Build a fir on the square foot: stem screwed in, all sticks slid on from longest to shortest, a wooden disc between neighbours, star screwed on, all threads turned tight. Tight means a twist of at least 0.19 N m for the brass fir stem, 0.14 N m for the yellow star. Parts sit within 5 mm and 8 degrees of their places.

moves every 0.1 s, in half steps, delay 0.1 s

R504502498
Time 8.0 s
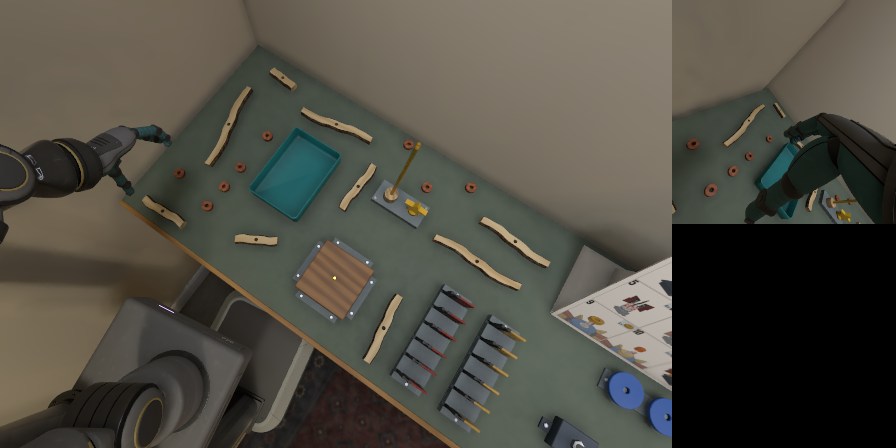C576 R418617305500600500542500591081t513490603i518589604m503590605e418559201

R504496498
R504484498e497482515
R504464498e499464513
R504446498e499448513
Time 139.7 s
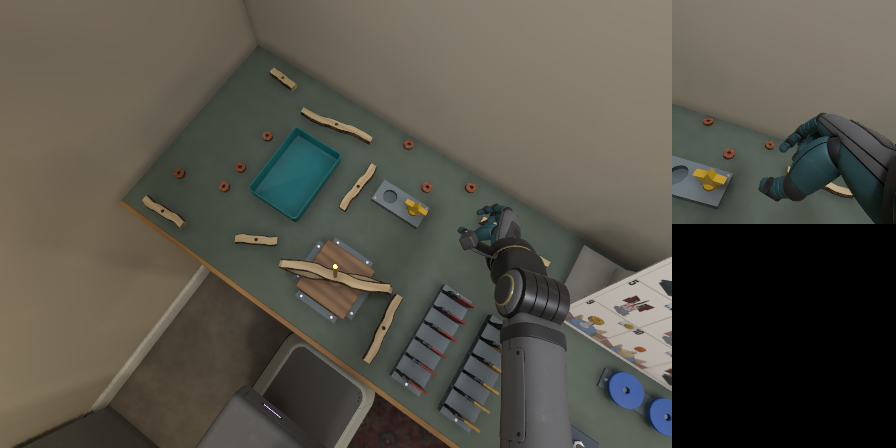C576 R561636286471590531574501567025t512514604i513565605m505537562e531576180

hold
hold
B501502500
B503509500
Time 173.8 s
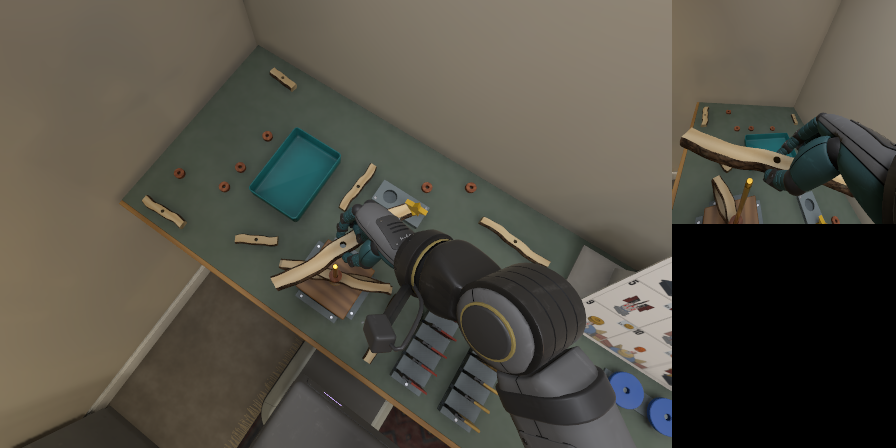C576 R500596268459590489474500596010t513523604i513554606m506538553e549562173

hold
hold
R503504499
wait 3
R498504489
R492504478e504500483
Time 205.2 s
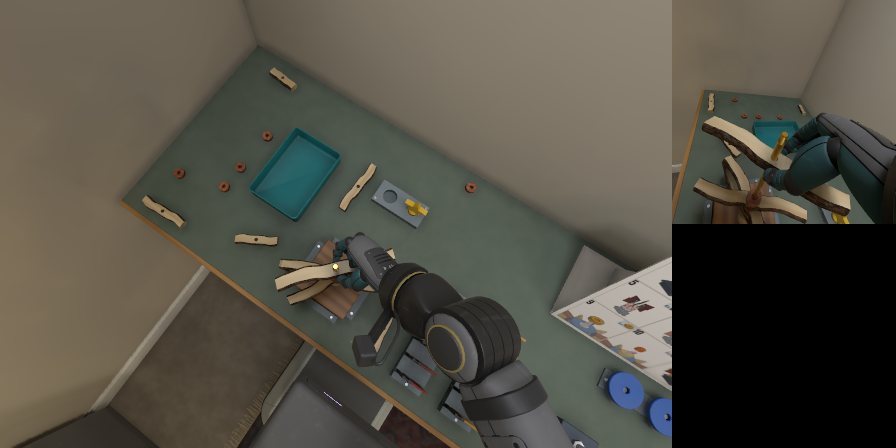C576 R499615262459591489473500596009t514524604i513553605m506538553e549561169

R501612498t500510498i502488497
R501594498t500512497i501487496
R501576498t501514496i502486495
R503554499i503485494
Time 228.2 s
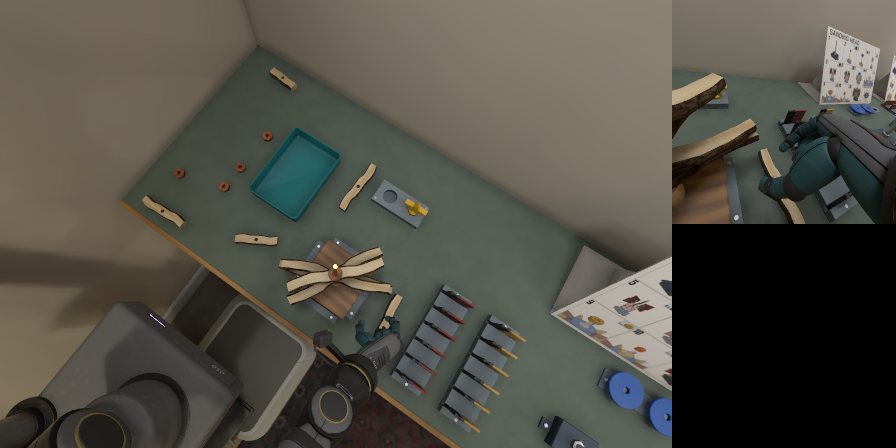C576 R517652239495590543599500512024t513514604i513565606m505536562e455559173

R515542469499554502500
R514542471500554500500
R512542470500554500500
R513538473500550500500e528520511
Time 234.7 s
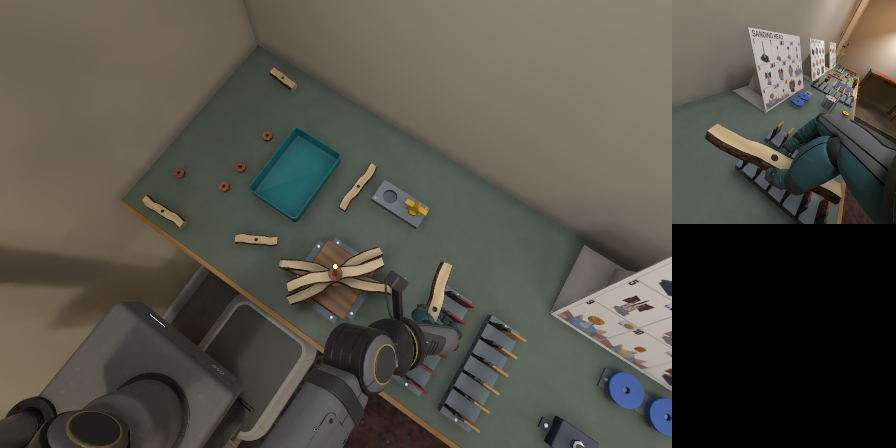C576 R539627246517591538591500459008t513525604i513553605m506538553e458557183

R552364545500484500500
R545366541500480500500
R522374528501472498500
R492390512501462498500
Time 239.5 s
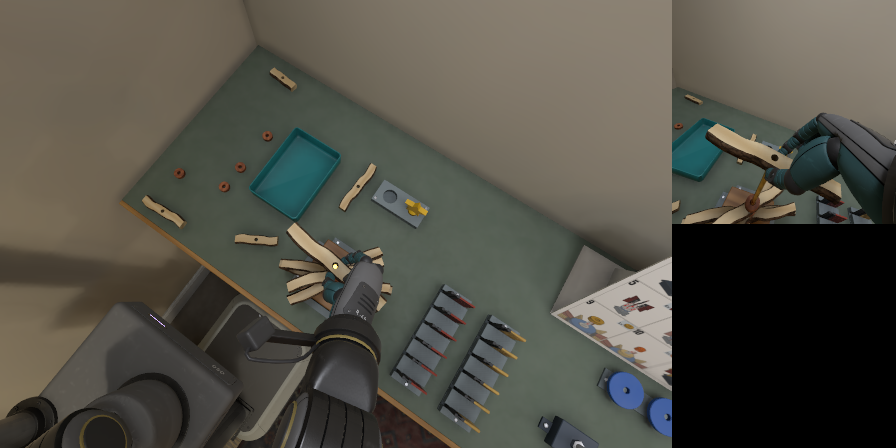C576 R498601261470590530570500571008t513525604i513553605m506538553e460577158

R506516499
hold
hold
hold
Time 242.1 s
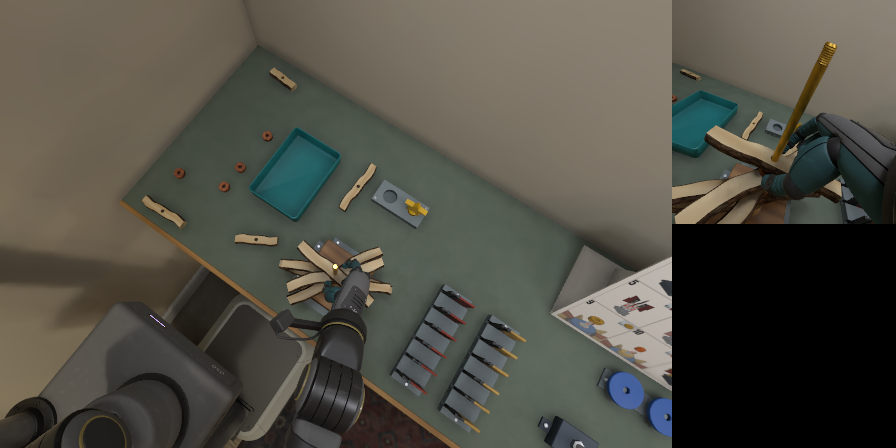C576 R498633261470590530570500571021t512516604i513563605m506537557e462584155

hold
hold
Rm500500501
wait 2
R512486493
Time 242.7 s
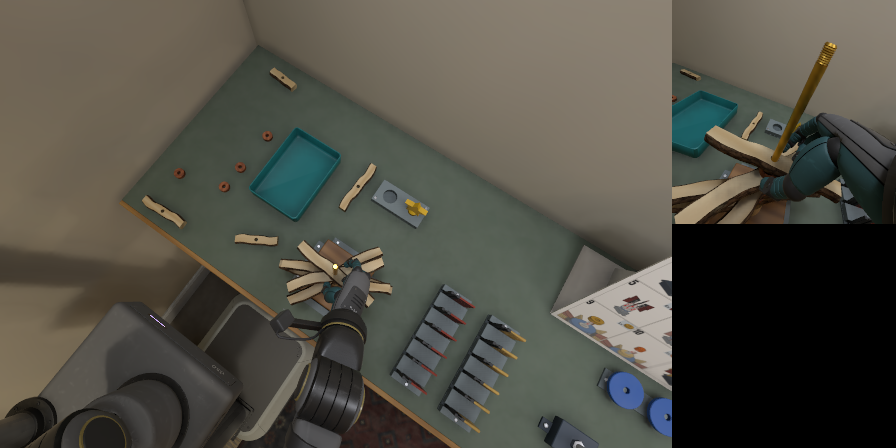C576 R498633261470590530570500571024t512514604i513564605m506536562e462584155

R518466488
R530438476
R534414470
R532388473
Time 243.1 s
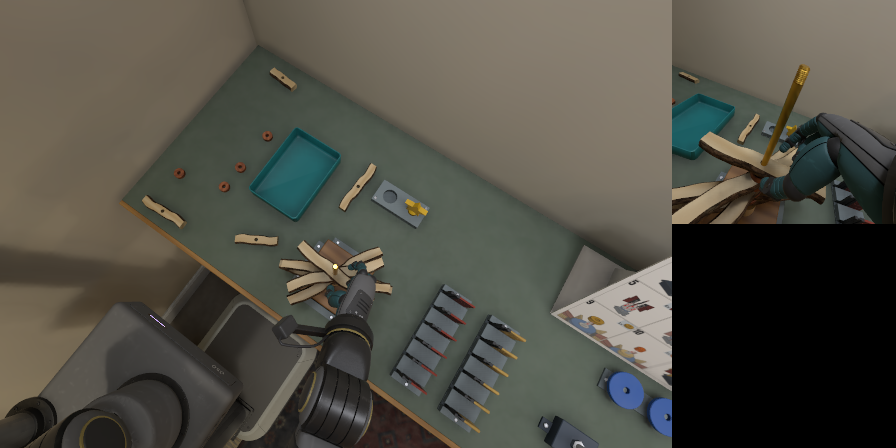C576 R501627259470591530570499571024t512514604i513564605m506536562e462585155

R523368479e489458514
R515356488e489448521
R507354497e490442530
R491366521500502500500e494436539
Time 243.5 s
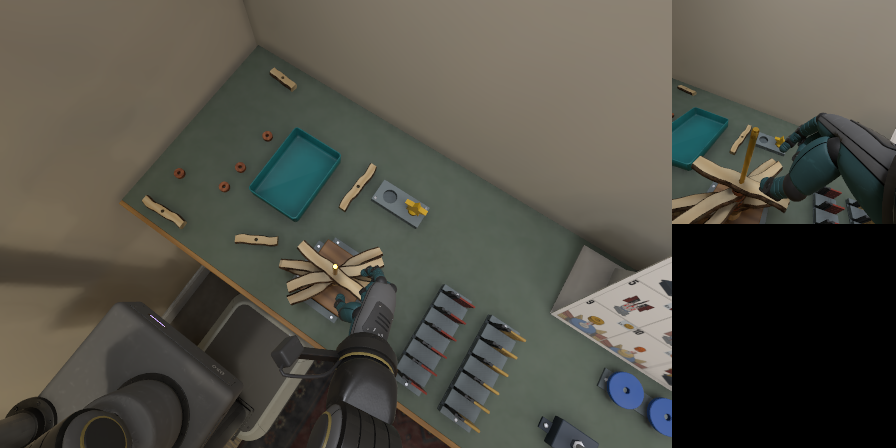C576 R504607256470591530571500571024t512514604i513565605m506536562e461582155

R474386548500504500500e493430548
R455430581500508500500e490426556
R440472604502512501500e486424562
R430506619502514501500
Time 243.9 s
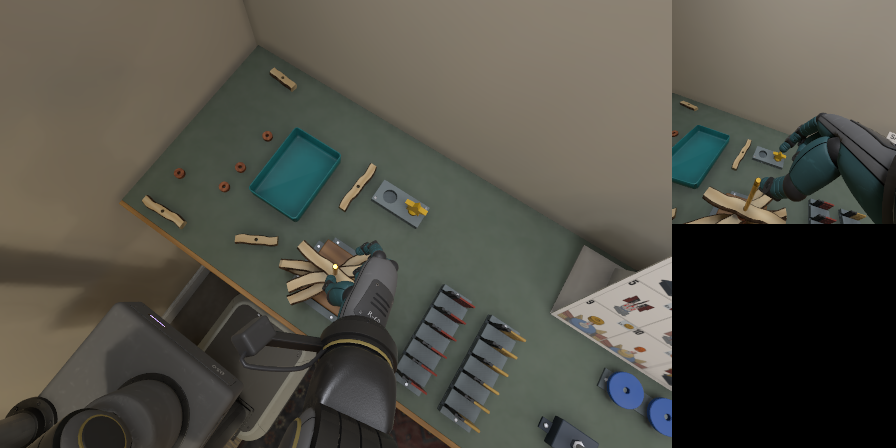C576 R500590263471591531572500569024t512514604i513565605m506536562e460573161

R427522624502516501500
R424530625500516500500
R423534624500516500500e466416602
R419542619500516500500e454418608
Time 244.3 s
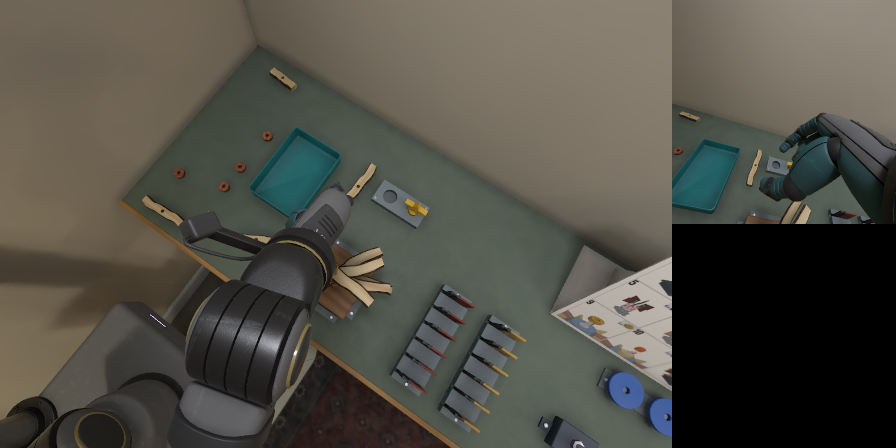C576 R488593282473591533578500563024t512514604i513565605m506536562e459563171

R417552613502516501500e441420614
R413568601503516499500
R412580588503516499500
R411594569501516498500
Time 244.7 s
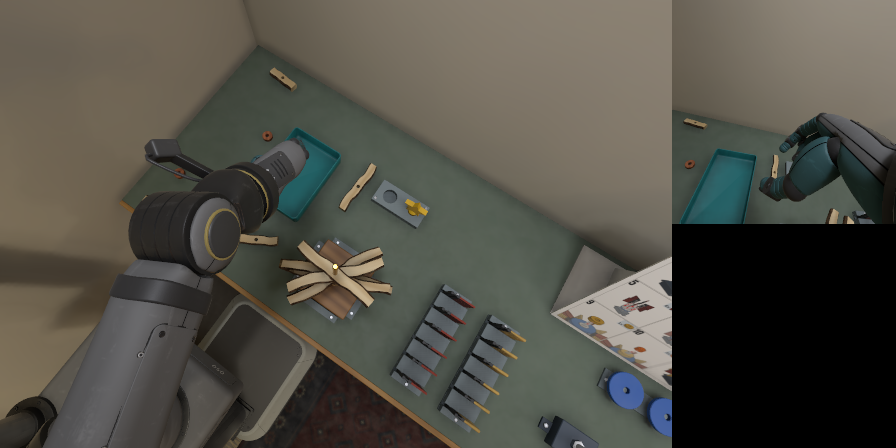C576 R475601300476591535583501556024t512514604i513565605m506536562e453553186

R413604551500516500500
R417610532501516498500
R418616521503514499500
R419618512503512499500
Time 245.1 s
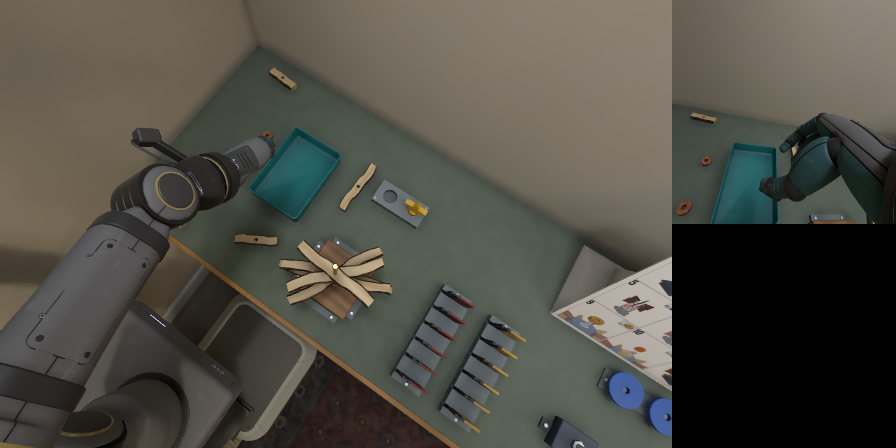C576 R461618309479591536587501549024t512514604i513565605m506536562e442546202

R419622507502512501500
R419624507502512501500
R419628507502512501500
R418630509501512498500e561570613
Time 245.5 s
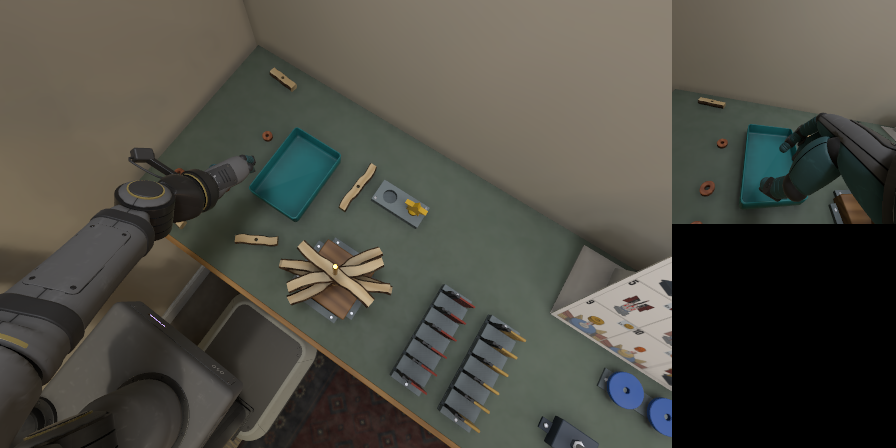C576 R449636311481591538590501543024t512514604i513565605m506536562e438546213

R418628509501512498500e552584622
R424618508503510499500e537588619
R433606504502510501500e518584609
R448582502e505570589
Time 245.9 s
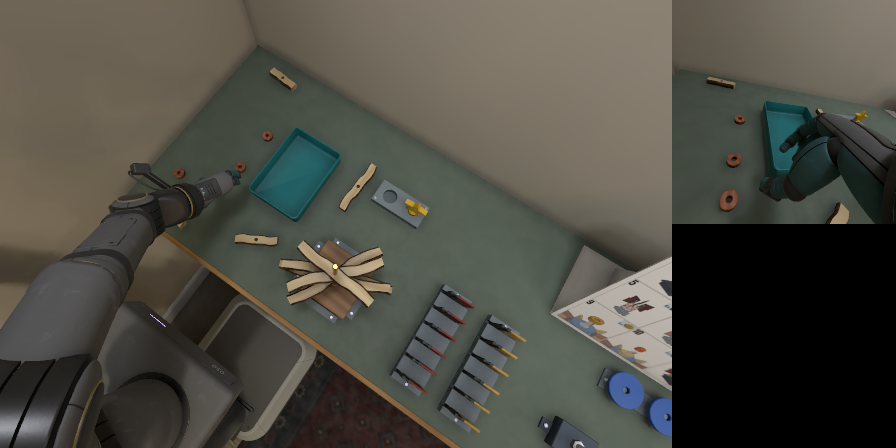C576 R436655312484591539593500538024t512514604i513565605m506536562e447556229

R464558501500506500500
R479534499
R491518499
hold
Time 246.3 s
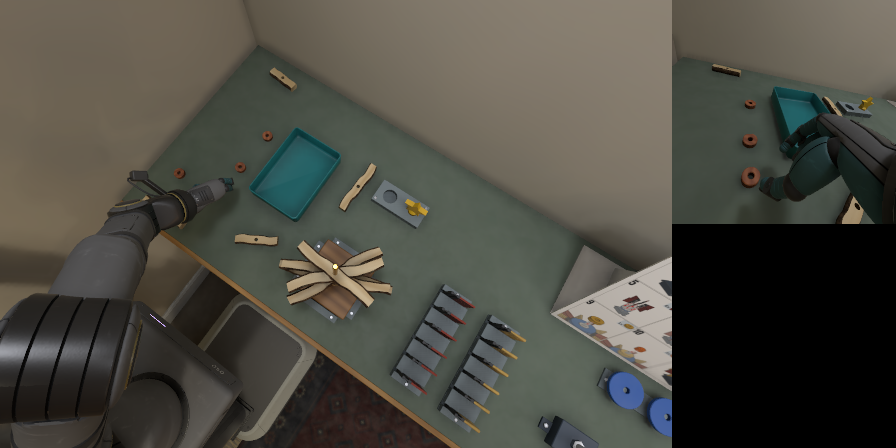C576 R430664313485591540594500535024t512514604i513565605m506536562e448564238

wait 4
R504500498
hold
hold
R503500499
R503500499
hold
hold
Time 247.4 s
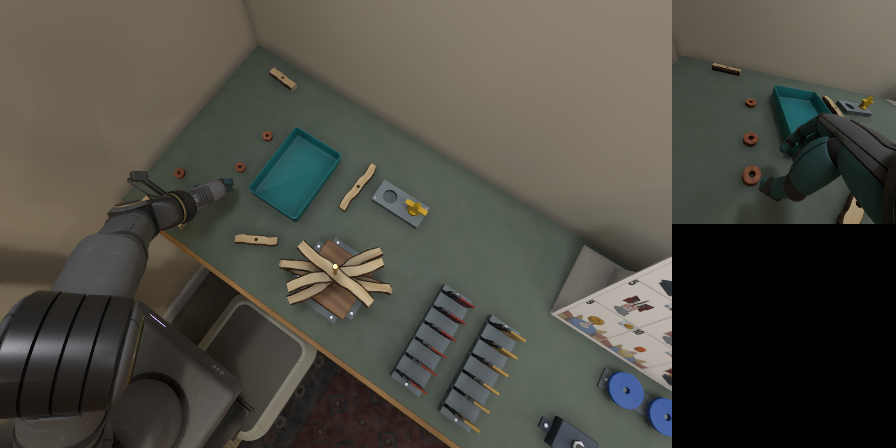C576 R430664313485591540594500535024t512514604i513565605m506536562e448565239

R500514504500504500500
R497528512500508500500
R494544520502514501500
R492554523502516501500
R493556522500514500500
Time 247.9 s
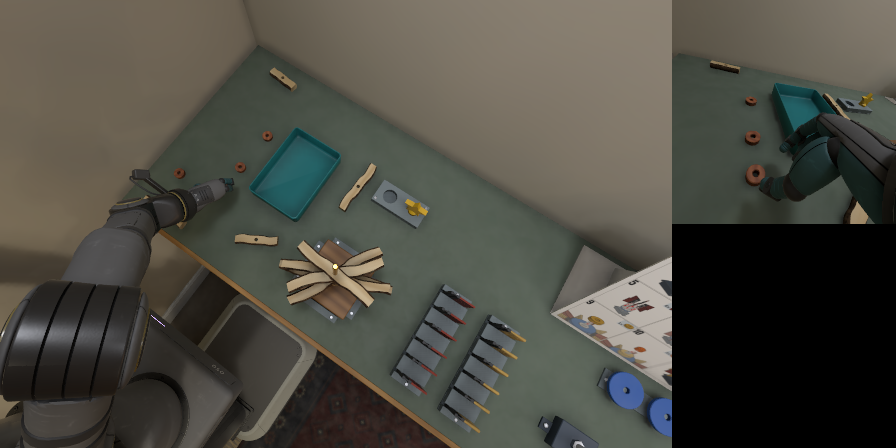C576 R429667314487591540595500532024t512514604i513565605m506536562e448568242

R494552517500510500500
R496542509
R500532504
R502520501
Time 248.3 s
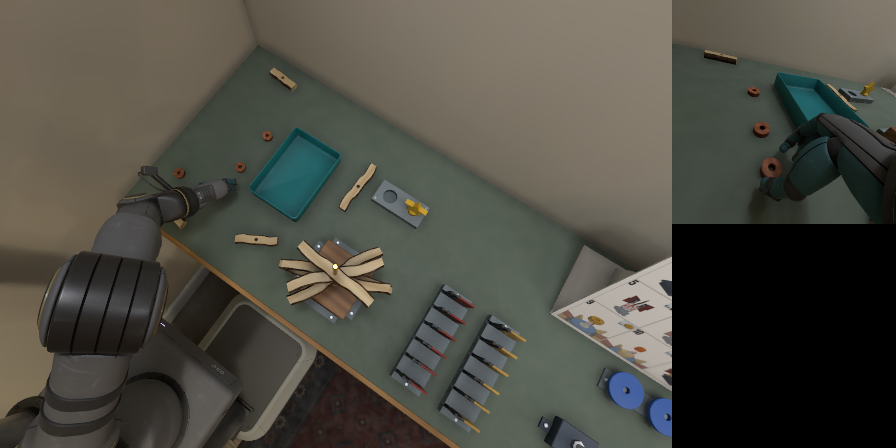C576 R428675318489591541597500525024t512514604i513565605m506536562e446575249

hold
hold
Rt500503500i500498500
Rt500505500i500496500
Ri500496500
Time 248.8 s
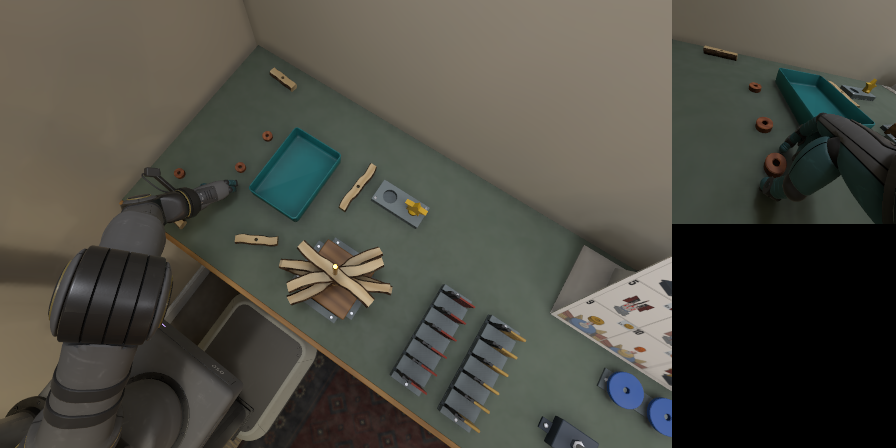C576 R428677318489591541597500525024t512514604i513564605m506536562e446577250

Rt500504500i500496500
Rt500504500i500496500
Rt500504500i500496500
Rt500504500i500496500
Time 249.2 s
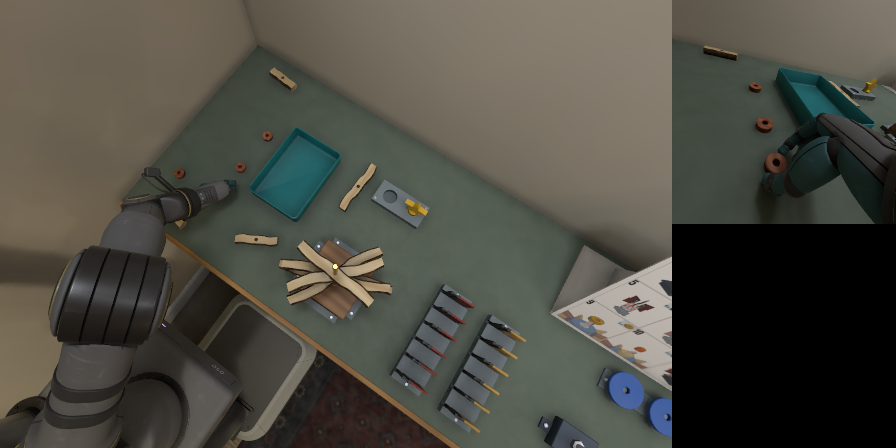C576 R428677318489591541597500525016t513519604i513559605m506536562e446577250

Rt500504500i500496500
Rt500504500i500496500
Rt499501500i500499500
Rt500503499i501497499m500500499
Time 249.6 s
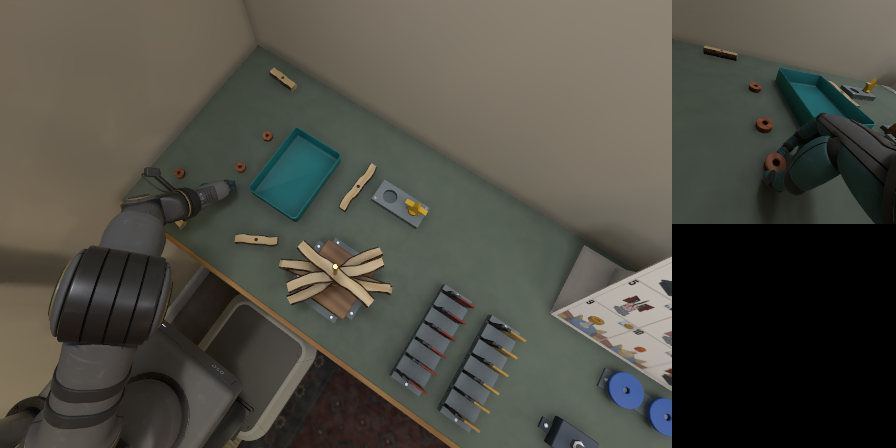C576 R428677318489591541597500525012t513522605i513556605m506536562e446577250

Rm500500498
Rt500505499i501495499m500500497
hold
Rm500500498
Rm500500498
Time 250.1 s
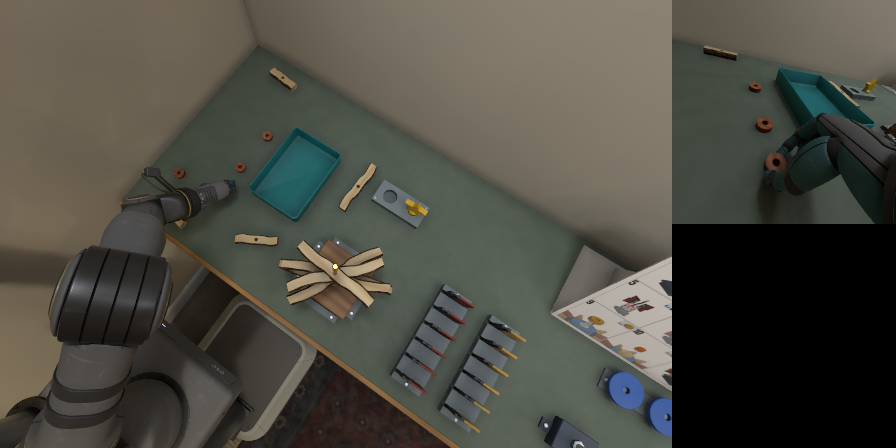C576 R428677318489591541597500525011t513522604i513556605m506536559e446577250

hold
R501498498
R502482494
R504460486500502500500
R508428469e495452471
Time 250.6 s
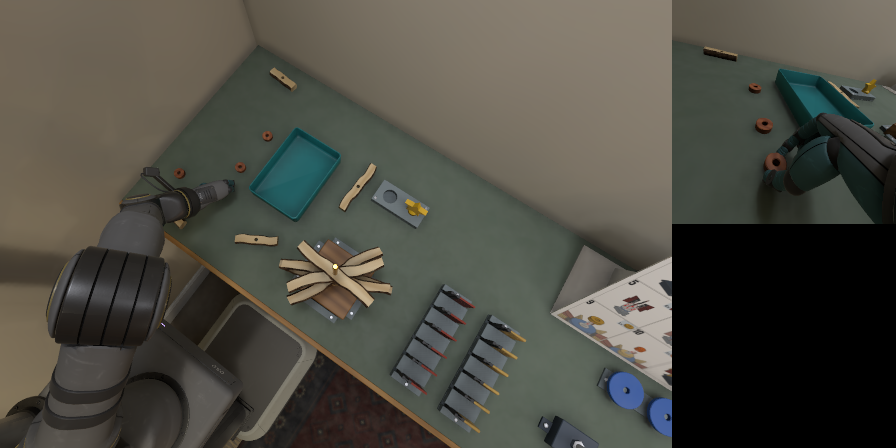C576 R428676318489591541597500525011t513522604i513556605m506536557e446577250

R513406451500506500500e495430449
R529392433500516500500e492418431
R548390422500528500500e484414421
R564392415500536500500
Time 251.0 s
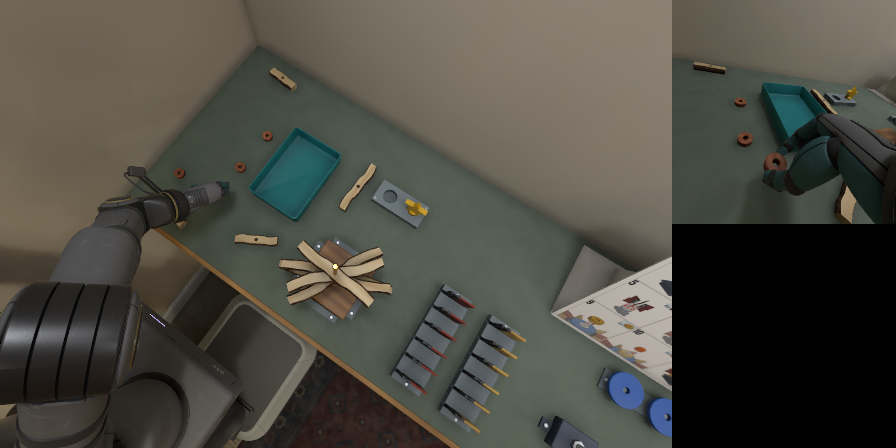C576 R430662311491590542598500521011t513522604i513556605m506536557e447566241

R573396412500542500500
R579396411500546500500
R580396409500548500500
R581396407498548499500
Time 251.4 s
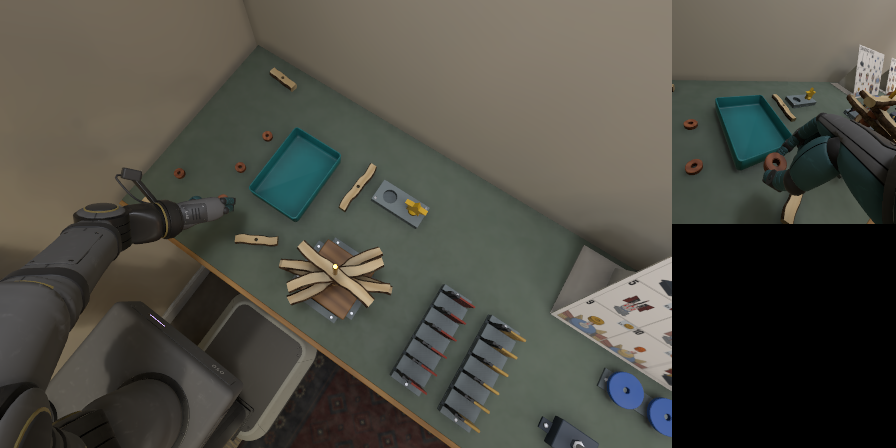C576 R441645297500590543600500499011t513522604i513556605m506536557e442551224

R581400404496546500500
R580404406496546500500e309476415
R577402409497546501500e326498433
R575398413502546501500e370512443
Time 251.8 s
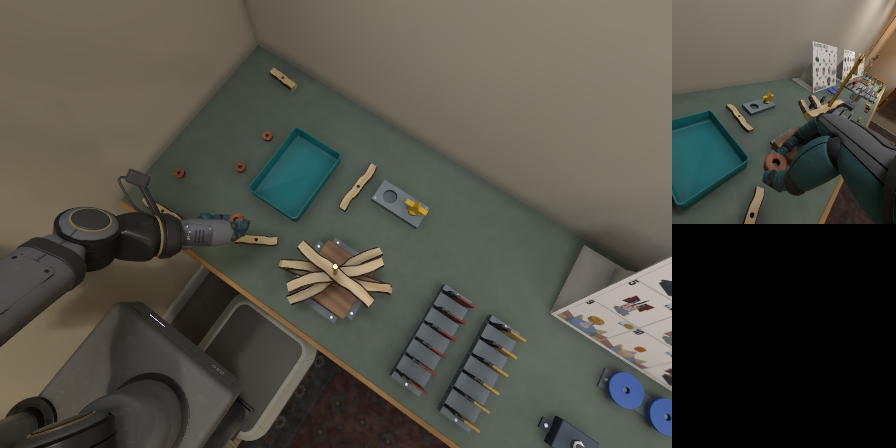C576 R454630283511591540597499474011t513522604i513556605m506536557e418542207

R576396416503546502500e414514452
R582398417502546501500e446514465
R588402419501544503500e470510481
R601408425499542502500e492502497
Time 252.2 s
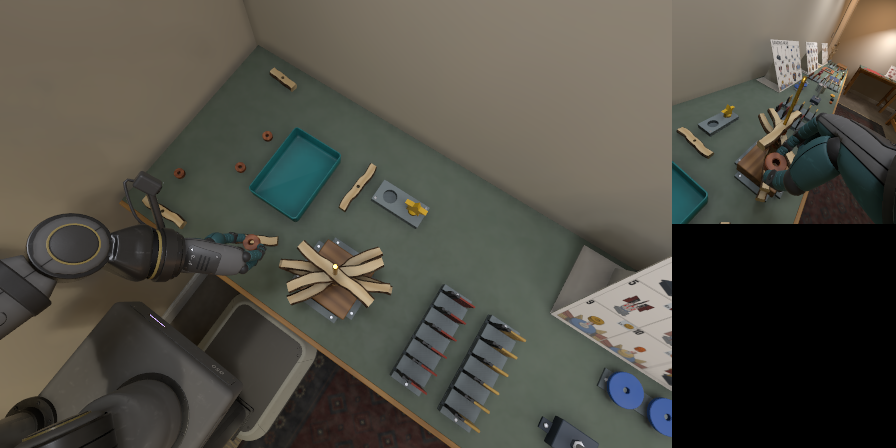C576 R465614271521590538588500452011t513522604i513556605m506536557e400544198

R611416431499538502500e512496510
R615428443500534500500
R610442454498528499500
R592460469498520499500
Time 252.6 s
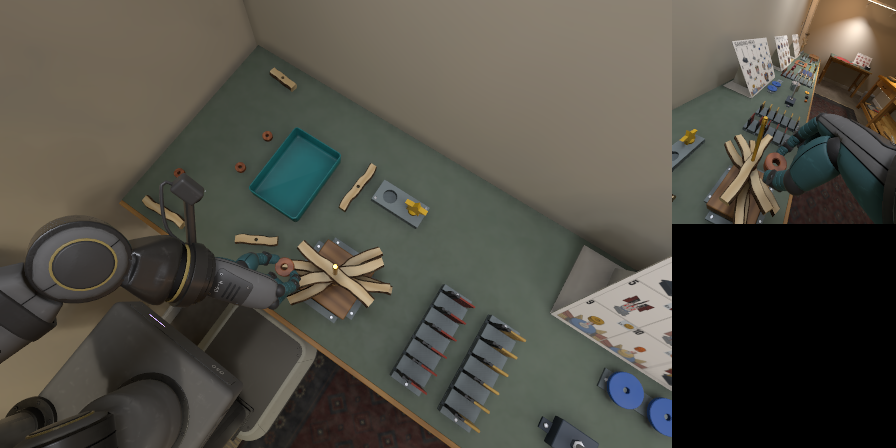C576 R482601260527591533576501435011t513522604i513556605m506536557e401543199

R569474478
R544488488500508500500
R523494494501504498500
R511500498
